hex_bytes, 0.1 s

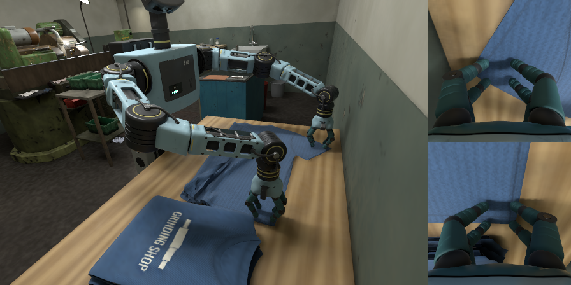R 122 511 499, 0 100 0, 92 0 -40, 32, tips 18 -24 131, 19 24 131, -19 24 131, -19 -24 131. L 436 511 890, 0 100 0, -92 0 40, 32, tips 19 24 131, 19 -24 131, -19 -24 131, -19 24 131. Base. Camera 536, -3 47 88, 100 6 0

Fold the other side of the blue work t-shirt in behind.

7FF808822800800800B718008008008008008008008008008008008008097FD826800800800B5E800800800800800800800800800800800800800800800
